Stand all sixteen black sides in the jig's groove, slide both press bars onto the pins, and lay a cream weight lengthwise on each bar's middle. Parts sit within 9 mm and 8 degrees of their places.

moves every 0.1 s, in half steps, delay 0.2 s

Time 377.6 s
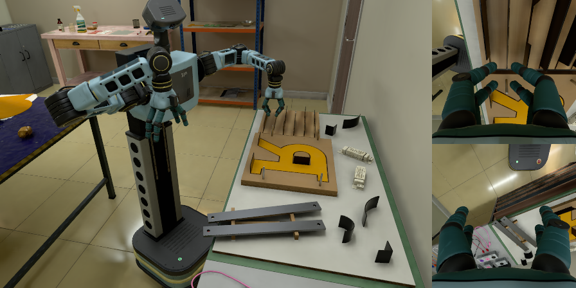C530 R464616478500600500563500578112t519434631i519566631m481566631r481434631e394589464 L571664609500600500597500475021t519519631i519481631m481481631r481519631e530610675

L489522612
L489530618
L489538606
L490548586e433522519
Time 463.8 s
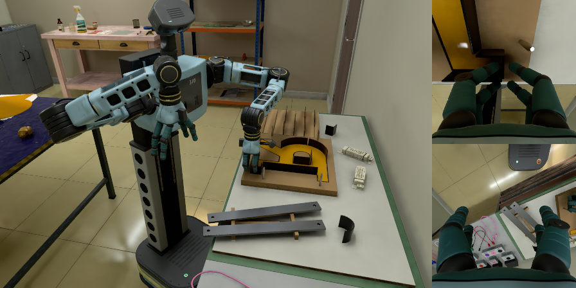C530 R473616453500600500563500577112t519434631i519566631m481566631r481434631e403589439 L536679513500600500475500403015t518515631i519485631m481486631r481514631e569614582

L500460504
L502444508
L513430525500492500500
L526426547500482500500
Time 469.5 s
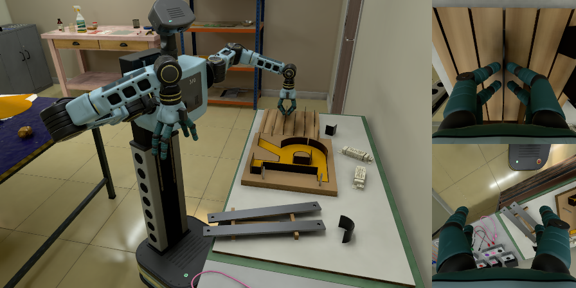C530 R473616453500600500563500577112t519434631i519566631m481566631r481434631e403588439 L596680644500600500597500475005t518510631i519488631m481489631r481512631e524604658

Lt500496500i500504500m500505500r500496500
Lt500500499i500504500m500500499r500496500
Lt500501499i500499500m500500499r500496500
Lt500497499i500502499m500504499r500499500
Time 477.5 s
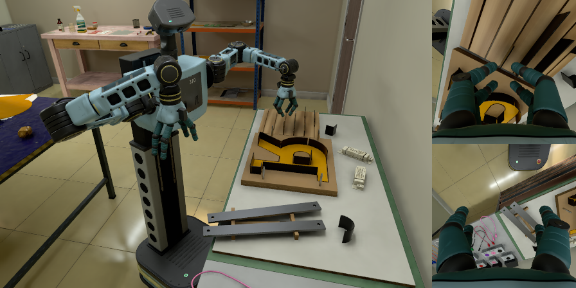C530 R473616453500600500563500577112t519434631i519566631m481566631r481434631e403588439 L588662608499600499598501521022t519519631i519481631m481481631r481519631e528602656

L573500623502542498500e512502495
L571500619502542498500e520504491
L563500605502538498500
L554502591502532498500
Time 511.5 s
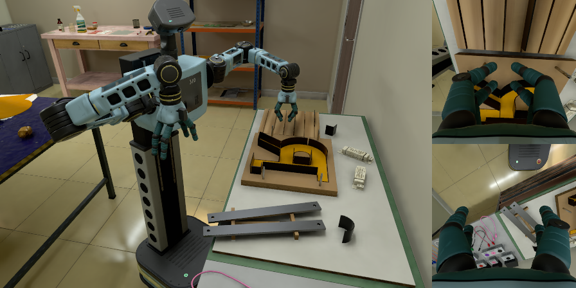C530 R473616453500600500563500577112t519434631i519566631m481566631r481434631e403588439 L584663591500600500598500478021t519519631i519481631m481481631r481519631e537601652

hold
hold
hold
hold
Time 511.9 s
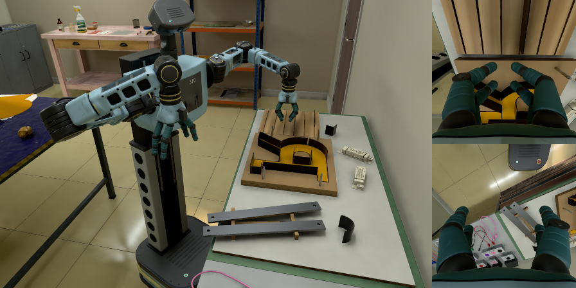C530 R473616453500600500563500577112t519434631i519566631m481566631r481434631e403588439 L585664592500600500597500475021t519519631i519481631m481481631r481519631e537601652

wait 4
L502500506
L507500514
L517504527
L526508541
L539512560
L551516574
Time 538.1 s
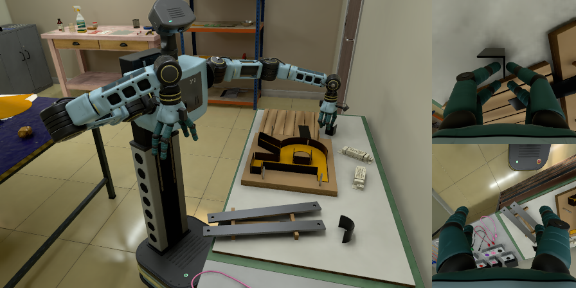C530 R473616453500600500563500577112t519434631i519566631m481566631r481434631e403588439 L638682604500600500434500425004t519509631i519488631m481489631r481512631e564614620

Lt500499499i500499500m500505500r500496500
Lt500500499i500499499r500496500
Lr500496500
Lt500496499i500507498m500505498r500496499
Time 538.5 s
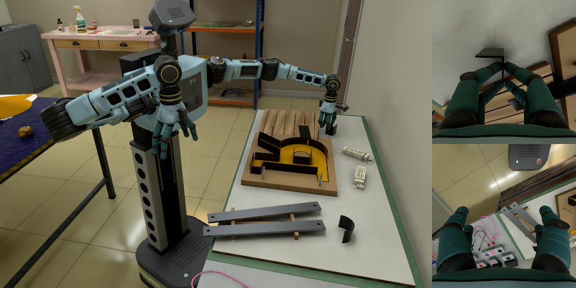C530 R473616453500600500563500577112t519434631i519566631m481566631r481434631e403588439 L638682603500600500434500425001t519506632i519489632m481494631r481508631e564614620

Lt500491496i500514495m500512494r500490495
Lt500487493i500520491m500519489r500483490
Lt500486493i500520490m500519489r500482490
hold
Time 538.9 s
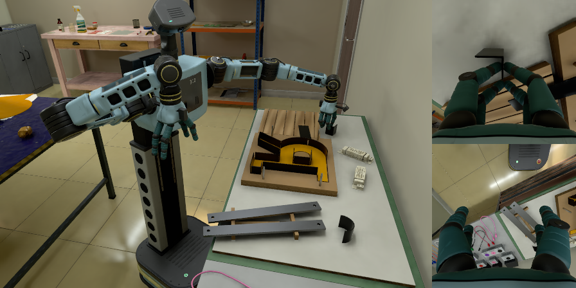C530 R473616453500600500563500577112t519434631i519566631m481566631r481434631e403588439 L638683604500600500434500425000t519505631i519491631m481495631r481507631e564614620

Lt500488494
L498496500
L498488500
L498480500
L498466502
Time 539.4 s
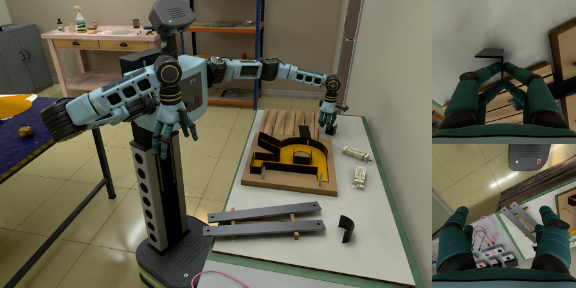C530 R473616453500600500563500577112t519434631i519566631m481566631r481434631e403588439 L638682603500600500434500425000t519504631i519491631m481496631r481506630e564614620

L496452500
L496432500
L496416498
L494410490500502500500
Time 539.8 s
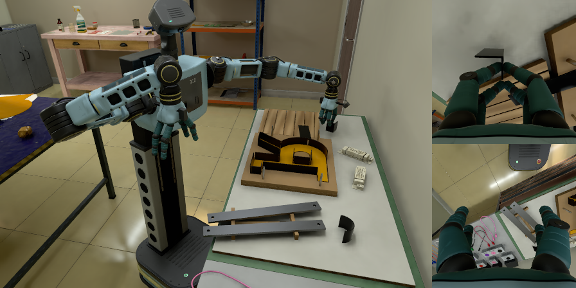C530 R473616453500600500563500577112t519434631i519566631m481566631r481434631e403588439 L638676603500600500433500425000t519504631i519491631m481496631r481506630e564611622

L487414473500508500500
L477430441500518500500
L466448410500528500500
L455470386500536500500
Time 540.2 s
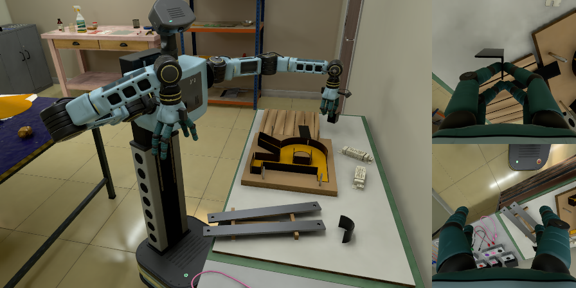C530 R473616453500600500563500577112t519434631i519566631m481566631r481434631e403588439 L636662600500600500431500428000t519504631i519491631m481496631r481506630e563608623

L450484372500540500500
L448492366500544502500
L448496364498544502500
L448498364498544502500
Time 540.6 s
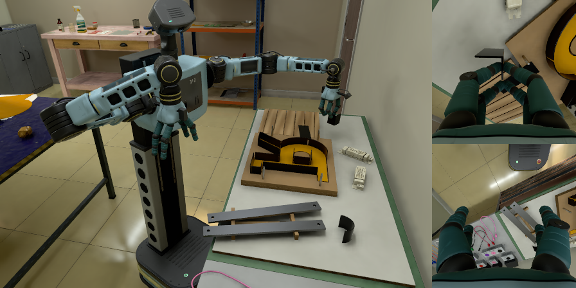C530 R473616453500600500563500577112t519434631i519566631m481566631r481434631e403588439 L629658580500600501417501444000t519504631i519491631m481496631r481506630e564608621

L448498364498544500500e518500445
L448498364500544500500
L448498366500544500500
L448498366500544500500
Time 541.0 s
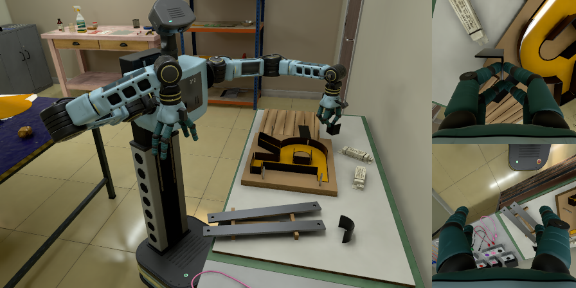C530 R473616453500600500563500577112t519434631i519566631m481566631r481434631e403588439 L622658558500600501406500467000t519504631i519491631m481496631r481506630e568608612

L446500363498544500500
L448500364498544500500
L448500366498544500500
L448502366498544500500
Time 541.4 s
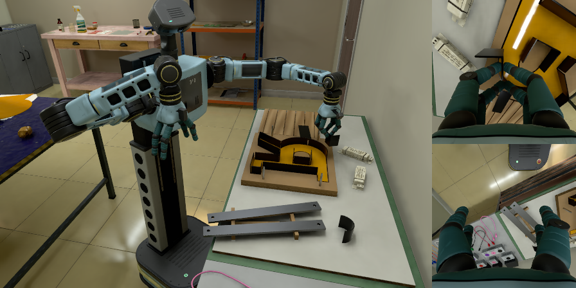C530 R473616453500600500563500577112t519434631i519566631m481566631r481434631e403588439 L614658536500600501400500491000t519504631i519491631m481496631r481506630e570609598

L448508368498542500500
L453522380500538500500
L460538400500532500500
L473556435498522500500
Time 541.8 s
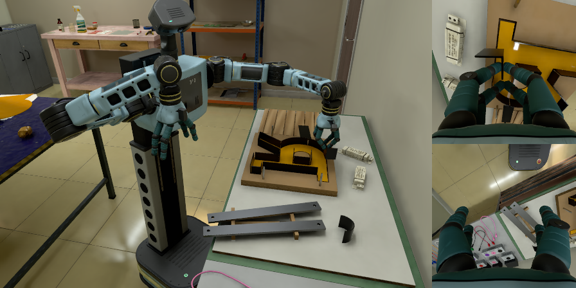C530 R473616453500600500563500577112t519434631i519566631m481566631r481434631e403588439 L606660514500600501401500515000t519504631i519491631m481496631r481506630e569609581

L484566465498512500500
L492562490
L496550498
L500532502
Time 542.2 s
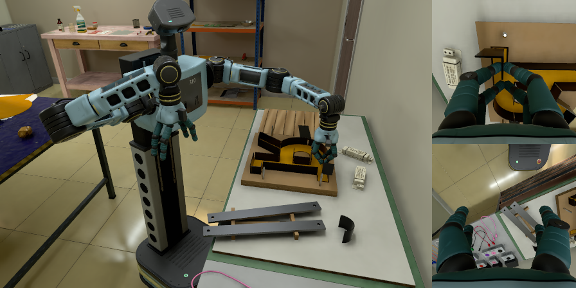C530 R473616453500600500563500577112t519434631i519566631m481566631r481434631e403588439 L602669505500600501403499524000t519504631i519491631m481496631r481506630e567613573

L500518502
L500508502
hold
hold
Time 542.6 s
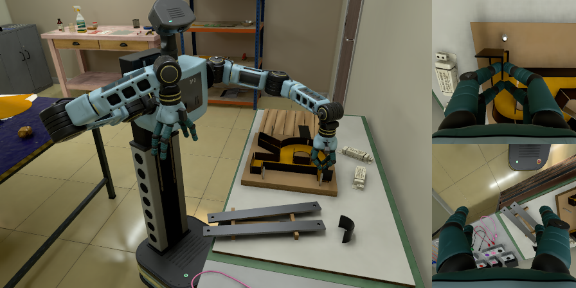C530 R473616453500600500563500577112t519434631i519566631m481566631r481434631e403588439 L602674505500600500403500524000t519504631i519491631m481496631r481506630e566615573

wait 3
L498498504i500521490
L500498506
hold
hold
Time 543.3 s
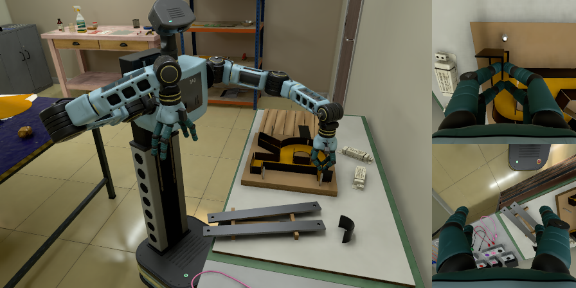C530 R473616453500600500563500577112t519434631i519566631m481566631r481434631e403588439 L602674505500600500403500524000t519504631i519491631m481496631r481506630e567615573

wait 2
L496500504
L494500506
L492502508
L492502510
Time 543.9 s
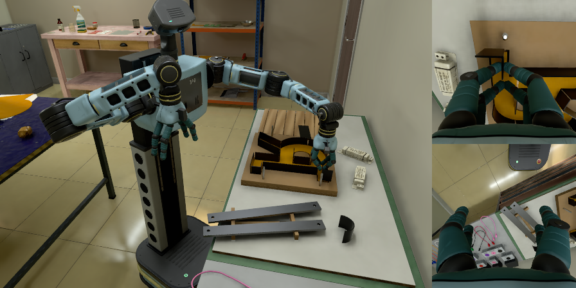C530 R473616453500600500563500577112t519434631i519566631m481566631r481434631e403588439 L602674505500600500403500524000t519505631i519491631m481496631r481506630e567615573

L491502512
L491502512
L492504510
L494508506
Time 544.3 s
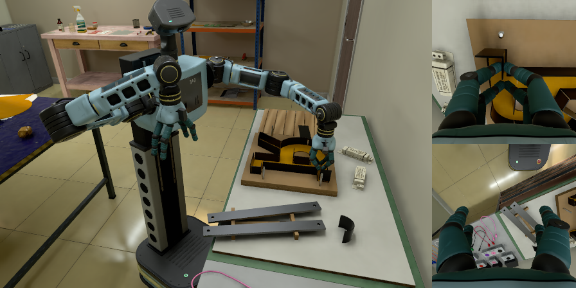C530 R473616453500600500563500577112t519434631i519566631m481566631r481434631e403588439 L601675507500600500403500524000t519505631i519491631m481496631r481506630e567615576

L496510504
L498512502
L498514502
L498514502
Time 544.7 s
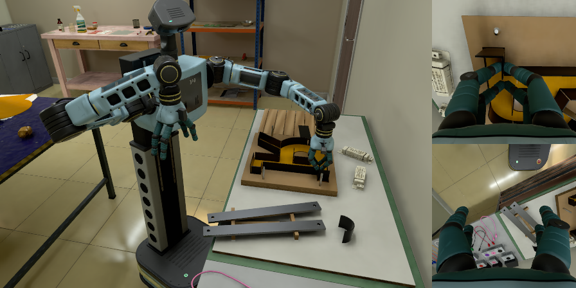C530 R473616453500600500563500577112t519434631i519566631m481566631r481434631e403588439 L601676507500600500403500524000t519505631i519491631m481496631r481506630e567616576

L498514502
L498514502
L500512502
L500508502t500489495i500521489
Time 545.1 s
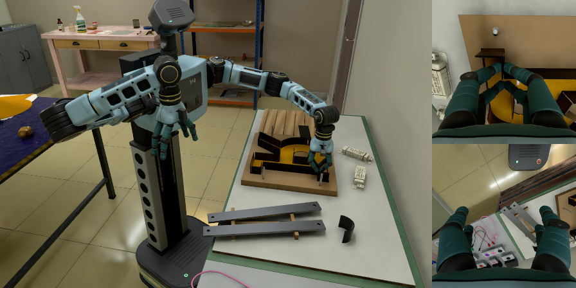C530 R473616453500600500563500577112t519434631i519566631m481566631r481434631e403588439 L600678507500600500403500524000t519505631i519491631m481496631r481506630e567617576

hold
hold
hold
hold
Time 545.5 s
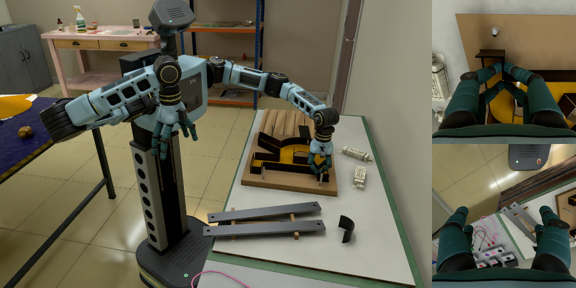C530 R473616453500600500563500577112t519434631i519566631m481566631r481434631e403588439 L601680507500600500403500524000t519505631i519492631m481496631r481506630e567617576

Lt500493497i500512494m500510495r500491495
Lt500499500i500501500m500501500r500499500
Lt500502500i500498500m500498500r500502500
Lt500504500i500496500m500496500r500504500
Lt500510500i500492500m500491500r500508500
Lt500510500i500491500r500506500
Lt500506500i500497500m500493500
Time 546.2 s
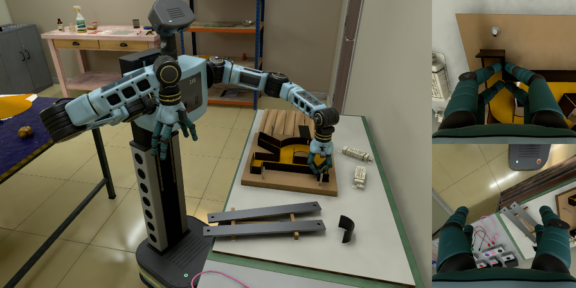C530 R473616453500600500563500577112t519434631i519566631m481566631r481434631e403588439 L601680507500600500403500524006t519510631i519487631m481491631r481511631e567617576

Lr500502500
L498494504t500502500i500500499m500496500r500503500
L498486502i500499500r500503500
L498476502
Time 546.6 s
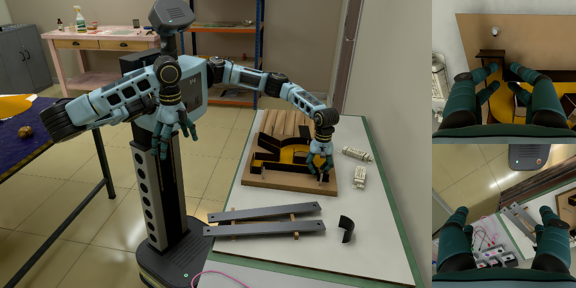C530 R473616453500600500563500577112t519434631i519566631m481566631r481434631e403588439 L601680507500600500403500524016t519516631i519484631m481484631r481515631e567617576

L498462502
L498448506500498500500
L496430510500494500500
L489422520500486500500
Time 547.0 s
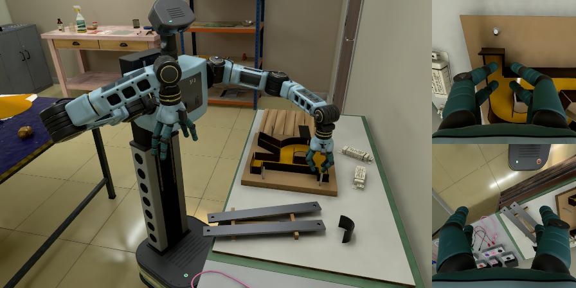C530 R473616453500600500563500577112t519434631i519566631m481566631r481434631e403588439 L600675507500600500403500524019t519518632i519483631m481482631r481517631e568615577

L480424533500474500500
L472430547500464500500
L467440559500458500500
L465448563500454500500
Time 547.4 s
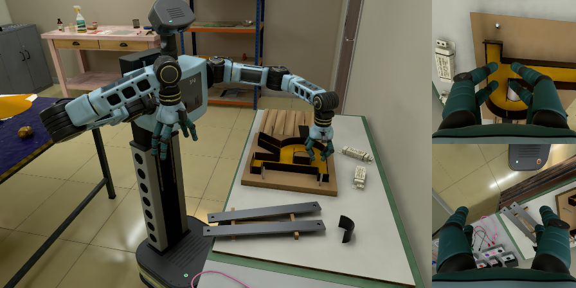C530 R473616453500600500563500577112t519434631i519566631m481566631r481434631e403588439 L598663511500600500401500512019t519518632i519483631m481482631r481517631e569611583

L465454565500452502500
L463458564502450502500
L463460564502450502500
L463462566502450502500
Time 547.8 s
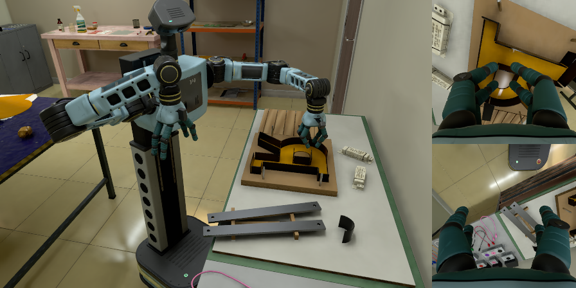C530 R473616453500600500563500577112t519434631i519566631m481566631r481434631e403588439 L593655521501600499401501486019t519518632i519483631m481482631r481518631e570609594

L463464566500450502500
L463466564502450502500
L465466561502452502500
L469468557502456500500
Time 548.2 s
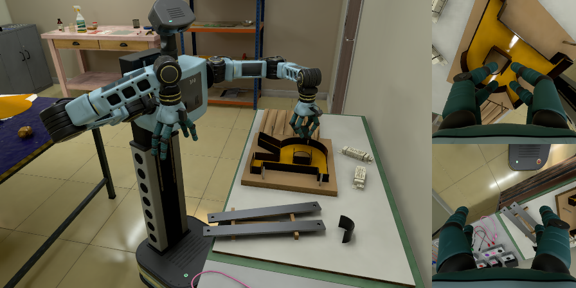C530 R473616453500600500563500577112t519434631i519566631m481566631r481434631e403588439 L587649531500600500409500460019t519518632i519483631m481482631r481518631e569607605

L474472549500462500500
L478478539500470500500
L483484527500480502500
L489490518502488502500
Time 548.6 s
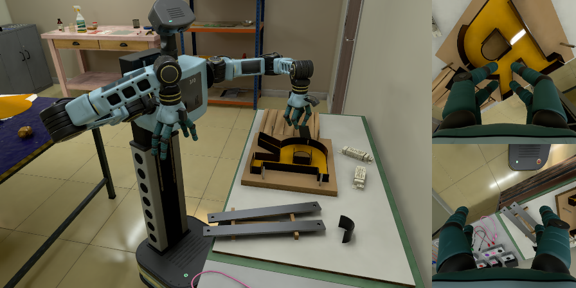C530 R473616453500600500563500577112t519434631i519566631m481566631r481434631e403588439 L583644539501600500420500440019t519518632i519483631m481482631r481518631e567606613

hold
hold
hold
hold
